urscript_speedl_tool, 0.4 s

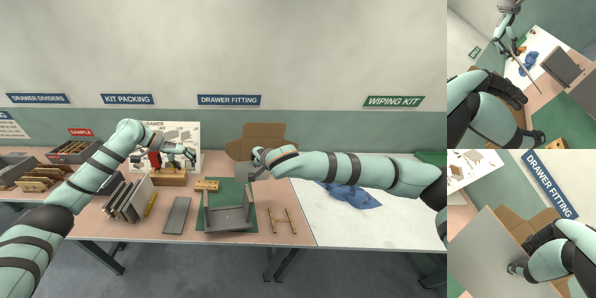R 117 374 416, 2 94 33, -20 -32 93, 0, tips 13 36 104, 18 45 105, 3 44 106. L -141 375 410, 26 96 2, -96 27 -10, 40, tips 13 -13 104, 17 -66 105, 4 -65 105. Base. Camera 630, 0 59 81, 100 0 0

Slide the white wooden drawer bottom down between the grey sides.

speedl(in_tool([0.147, -0.021, -0.151, -0.04, 0.00, -0.03]), a=5) # right
rq_move(253) # right
set_thumb([0.000, 0.000, 0.000]) # right
set_index([0.000, 0.000, 0.000]) # right
set_middle([0.000, 0.000, 0.000]) # right
speedl(in_tool([0.000, 0.001, 0.000, 0.00, 0.00, 0.00]), a=5) # left
rq_move(128) # left
set_thumb([0.000, 0.000, 0.000]) # left
set_index([0.000, 0.000, 0.000]) # left
set_middle([0.000, 0.000, 0.000]) # left
set_base([0.000, 0.000, 0.000])
